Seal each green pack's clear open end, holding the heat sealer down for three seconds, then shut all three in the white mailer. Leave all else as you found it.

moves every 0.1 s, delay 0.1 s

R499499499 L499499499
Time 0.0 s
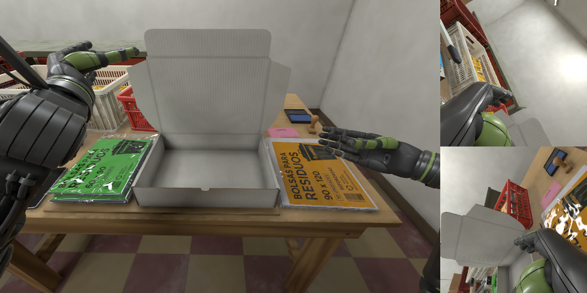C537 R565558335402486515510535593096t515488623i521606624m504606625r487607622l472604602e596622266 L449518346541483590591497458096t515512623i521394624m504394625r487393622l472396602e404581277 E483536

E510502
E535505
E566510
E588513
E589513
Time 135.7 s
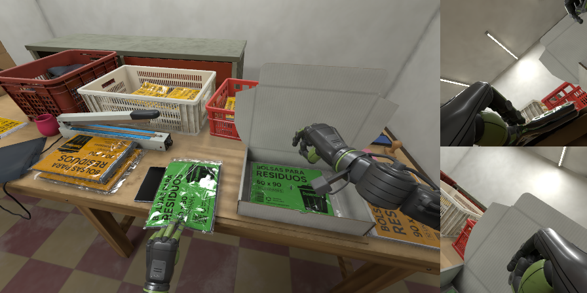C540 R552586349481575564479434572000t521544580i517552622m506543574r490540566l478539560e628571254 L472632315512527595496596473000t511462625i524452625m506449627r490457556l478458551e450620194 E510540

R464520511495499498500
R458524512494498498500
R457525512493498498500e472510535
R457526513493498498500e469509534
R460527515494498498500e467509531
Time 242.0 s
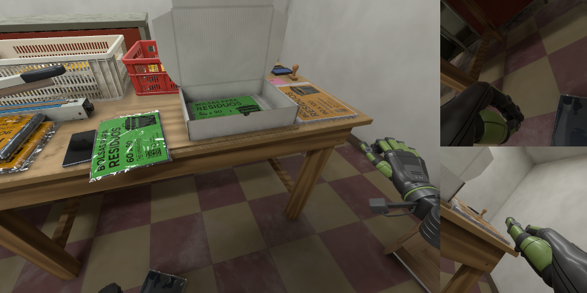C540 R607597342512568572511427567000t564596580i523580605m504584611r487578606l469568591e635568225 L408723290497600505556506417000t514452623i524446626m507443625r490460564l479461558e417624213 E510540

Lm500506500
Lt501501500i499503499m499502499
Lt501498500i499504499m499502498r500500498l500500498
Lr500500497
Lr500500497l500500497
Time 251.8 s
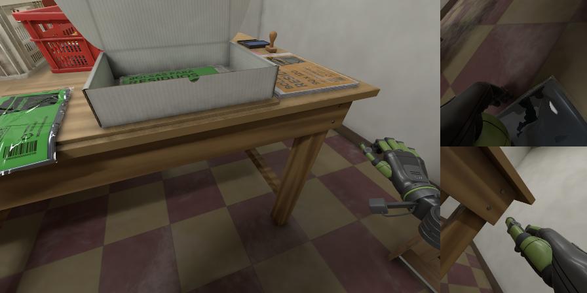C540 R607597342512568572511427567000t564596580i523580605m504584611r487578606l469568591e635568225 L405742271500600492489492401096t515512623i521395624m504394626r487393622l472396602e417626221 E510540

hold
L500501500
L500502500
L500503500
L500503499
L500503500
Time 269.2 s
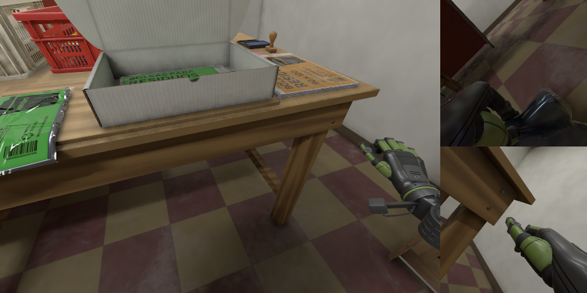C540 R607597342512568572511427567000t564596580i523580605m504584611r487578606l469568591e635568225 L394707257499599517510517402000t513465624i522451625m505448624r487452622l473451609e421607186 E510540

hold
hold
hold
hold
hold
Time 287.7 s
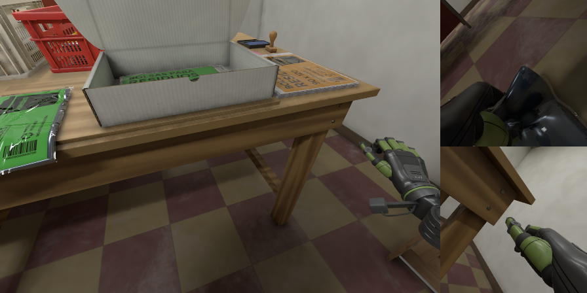C540 R607596342512568572511427567000t564596580i523580605m504584611r487578606l469568591e635568225 L401733250500600501509501400011t516460621i520440623m504428624r488397622l472396602e426621202 E510540

L492467505506500501500
L492467506505500500500
L490466507505500500500i500505499
L490468508505500500500m500502500
L490471508505500501500t501492497
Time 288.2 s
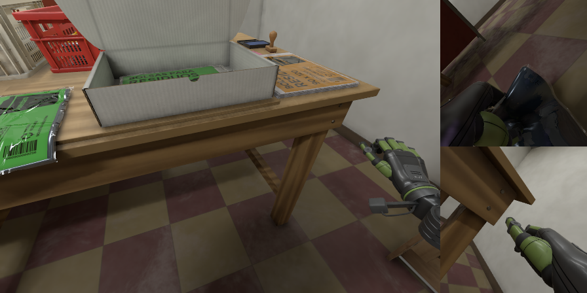C540 R607596342512568572511427567000t564596580i523580605m504584611r487578606l469568591e635568225 L397716253500599511509511401011t516460621i520441624m504428624r488397622l472396602e422611190 E510540

L493477506504500501500t501491497
L496485503503500500500i500505498
L498493502
L499498501m500502500l500501501
Li500505499
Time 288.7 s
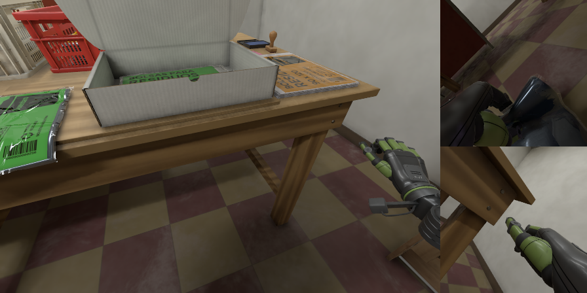C540 R607596342512568572511427567000t564596580i523580605m504584611r487578606l469568591e635568225 L394707256499599517509517402007t516458621i521442623m504429624r488397622l472396603e420606186 E510540

hold
Lt500493497l500499499
L500499500m500502499
Ll500498499
Ll500497498
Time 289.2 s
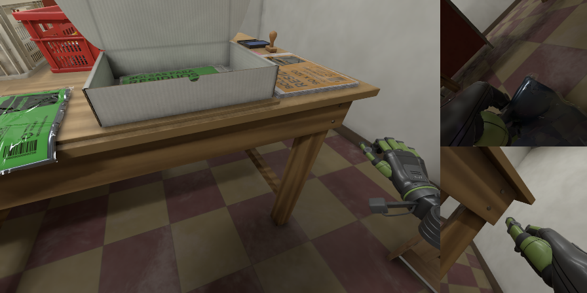C540 R607596342512568572511427567000t564596580i523580605m504584611r487578606l469568591e635568225 L394707256499599517509517402006t516457620i521442624m504430624r488397622l472397602e420606186 E510540

L500499500
R500498501 L500497500l500502501e504499500
R500494501e500493499 L500493500l499502501e503495500
R500490501e500489499 L500490500l499502501e501491500
R500487500e500486499 L500487500l499502501e500487500
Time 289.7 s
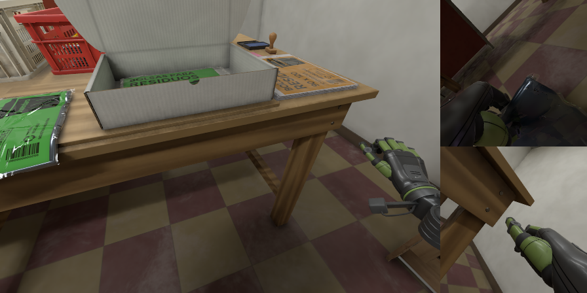C540 R607597342512568572511427567000t564596580i523580605m504584611r487578606l469568591e635569226 L394707256499599517509517402005t515456620i521442624m504430624r488397622l473400604e421607186 E510540

R500484500e500483499 L500483500l500502501e501484500
R500481501e500480500 L500480500l500502501e501481500
R500478501e500478500 L500477501l500502501e500478499
R500475501e500478499 L500475501t502494498e498476497
R500476501e500479499 L500475500e498476497
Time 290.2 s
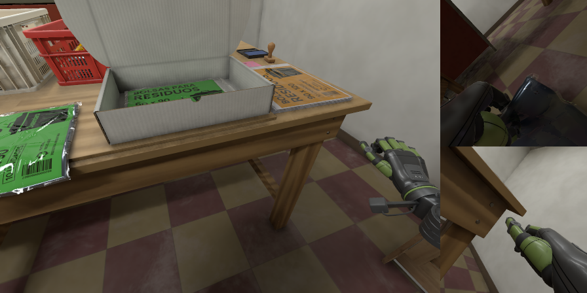C540 R607596342512568572511427567000t564596580i523580605m504584611r487578606l469568591e635569225 L394707256499599517509517402005t515456620i521442624m504431624r488397622l473405607e421607186 E510540

R499478500e500479499 L500477500l500501500e500478498
R499479500e500479499 L500478501i499506498m500501500e501479499
R500480501e500479499 L500479500e501480500
R500480501e500479500 L500480500t502494498l500507502e501480500
R500479501e500479499 L500479501i500507498m500502500e500479499
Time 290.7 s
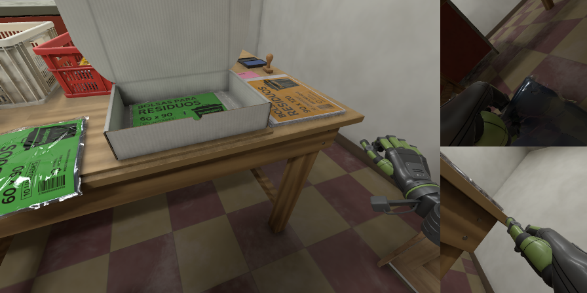C540 R607595342512568572511427567000t564596580i523580605m504584611r487578606l469568591e636569225 L394706256499599517509517402005t515456620i520442624m504431624r488397622l473406607e420606185 E510540

R500480501e500480499 L500479501e500480499
R500481501e500481499 L500480500t502493497l500503501e501480500
R500480501e500479499 L500479500t502492497i500507497e501479500
R500480501e500478500 L500479500e501479500
R500478501e500478499 L500478500e500478499
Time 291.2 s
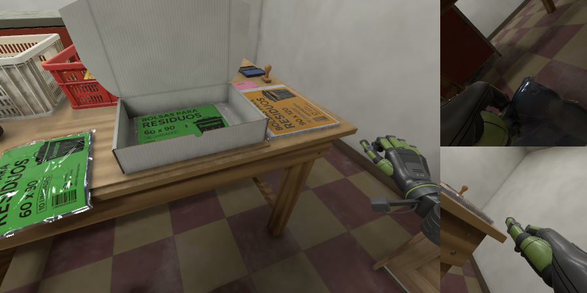C540 R607595342512568572511427567000t564596580i523580605m504584611r487578606l469568591e635569225 L394706256499599517509517402004t515456621i521442624m504432624r488397622l473414610e420606185 E510540

R500479500e500479499 L500478501e500479499
R500480500e500479499 L500479501m500502499l499499500e500480499
R500482501e500481500 L500481500e501482500
R500482501e500481500 L500481500e501481500
R499482501e500481500 L500481501m500501500e501481500
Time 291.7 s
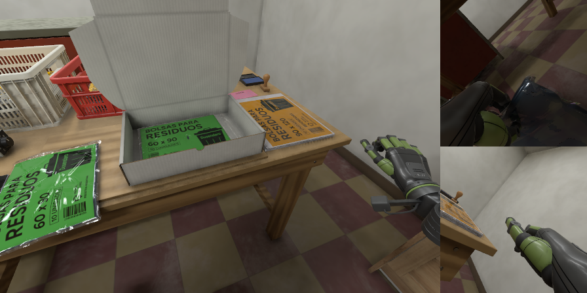C540 R607595342512568572511427567000t564596580i523580605m504584611r487578606l469568591e636568225 L394706256499599517509517402004t515456621i521442624m504433624r488397622l472413610e420606185 E510540

R499481501e500480500 L500480501e501481500
R500478501e500480499 L500478500e500479499
R500479501e500480499 L499479500e500479499
R500481501e500480499 L499480500e500480500
R500480501e500479500 L500479501e501480500
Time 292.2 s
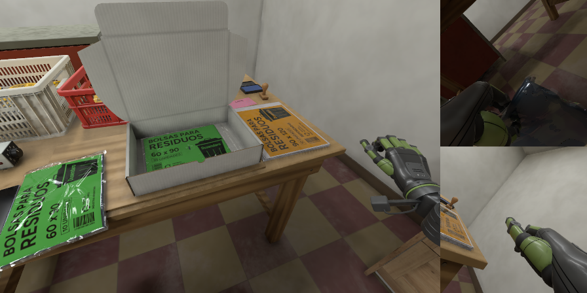C540 R607595342512568572511427567000t564596580i523580605m504584611r487578606l469568591e636569225 L394706256499599517509517402004t514456621i521442624m504432624r488397622l472413610e420606185 E510540

R500479501e500479499 L500478501e500479499
R500480501e500480499 L500480500e500480499
R500482501e500481500 L500481500e501481500
R500480501e500480499 L500480500e501480500
R499480501e500479500 L500479501e501479500
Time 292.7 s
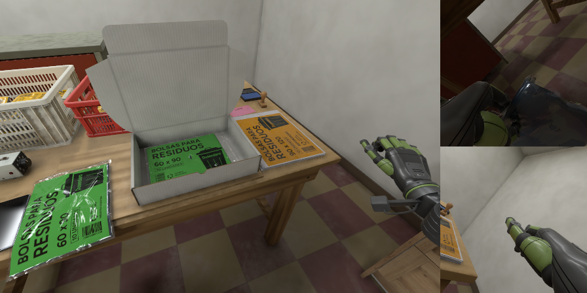C540 R607595342512568572511427567000t564596580i523580605m504584611r487578606l469568591e636569225 L394706256499599517509517402004t514456621i521443624m504432624r488397622l472413610e420606185 E510540

R499480501e500479500 L500479501e500479500
R500478501e500479499 L500478501e500478499
R500478501e500478499 L500477500e500478499
R500478501e500478499 L500478500e501478499
R500480501e500479500 L500479500e501480500
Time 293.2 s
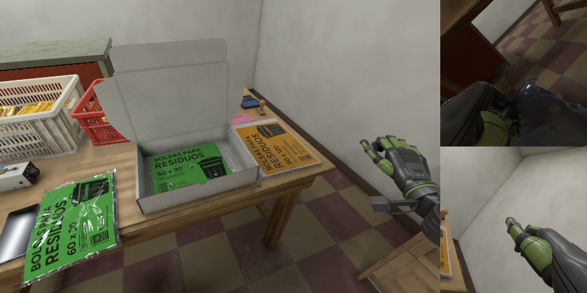C540 R607595342512568572511427567000t564596580i523580605m504584611r487578606l469568591e636569225 L394706256499599517509517402004t514456621i522443624m504432624r488397622l472413610e420606185 E510540

R500482501e500480500 L500481501e501481500
R500483501e500481500 L500483501e501483501
R500487501e500483500 L500486501e502485503
R500490501e500488500 L500489500e502489502
R499494501e500494500 L500493500e501494500
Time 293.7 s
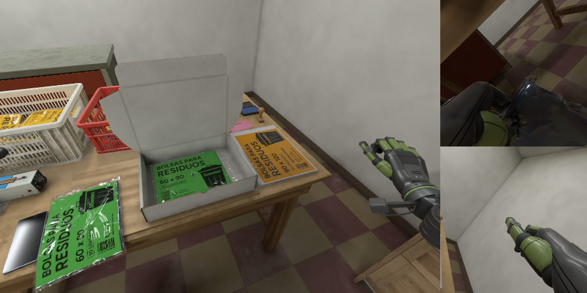C540 R607597342512568572511427567000t564596580i523580605m504584611r487578606l469568591e635569225 L394708256499599517509517402004t514456621i522443624m504432624r488397622l472413610e421607186 E510540

hold
hold
hold
hold
hold
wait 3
